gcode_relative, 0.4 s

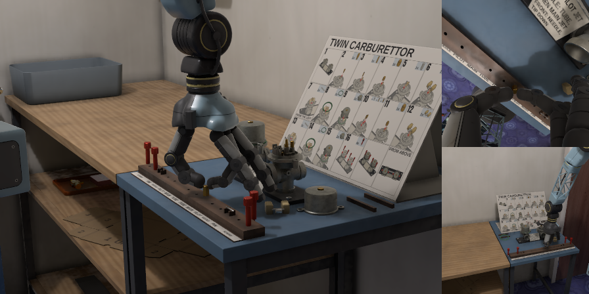R 595 88 838, 0 0 -100, 49 -87 0, 5, tips 0 -16 158, 30 112 167, 0 12 160, -30 112 167. Base. Camera -172 -953 1232, 59 77 -24, 79 -62 -3

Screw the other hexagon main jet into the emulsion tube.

G91 G1 X-0.3 Y-0.7 Z7.5 A0.0 B0.0 C0.0 S0.0
M100 (index) 0.0 -9.7 6.0
M100 (ring) 0.0 -9.8 6.1
